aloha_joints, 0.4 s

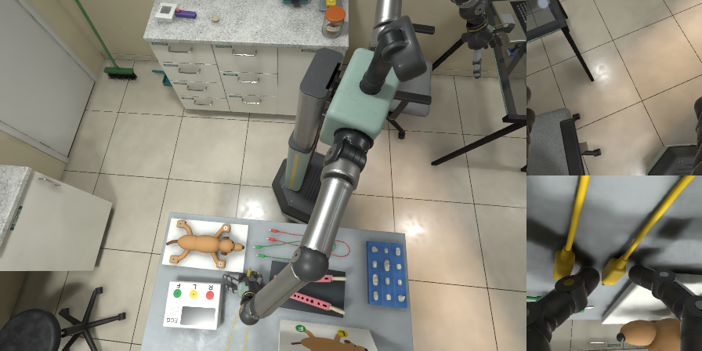R joints -19 103 -91 69 -1 59 -132, -90 -711 18, -32 42 -85, -80 -60 1, 23, tips 0 -21 145, 23 102 129, 0 19 146, -23 100 131. L joints 46 128 -19 142 -51 12 -140, 419 405 392, 68 0 -73, -12 -99 -11, 126, tips 0 76 145, 23 -74 147, 0 -74 147, -23 -74 147. Torso joints 739. Base. Camera 8 -641 1263, -18 28 -94, 90 43 -4
[0.799, 2.228, -0.331, 2.483, -0.896, 0.209, -2.446, 1.00, 0.000, 0.076, 0.145, 0.023, -0.074, 0.147, 0.000, -0.074, 0.147, -0.023, -0.074, 0.147, -0.338, 1.794, -1.591, 1.201, -0.011, 1.025, -2.305, 0.18, 0.000, -0.021, 0.145, 0.023, 0.102, 0.129, 0.000, 0.019, 0.146, -0.023, 0.100, 0.131, 0.739, 0.000, 0.000, 0.000]

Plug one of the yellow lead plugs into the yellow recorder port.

[0.798, 2.229, -0.328, 2.484, -0.896, 0.210, -2.444, 1.00, 0.000, 0.076, 0.145, 0.023, -0.074, 0.147, 0.000, -0.074, 0.147, -0.023, -0.074, 0.147, -0.337, 1.786, -1.594, 1.194, -0.008, 1.021, -2.303, 0.13, 0.000, -0.016, 0.145, 0.023, 0.102, 0.129, 0.000, 0.014, 0.146, -0.023, 0.103, 0.129, 0.739, 0.000, 0.000, 0.000]
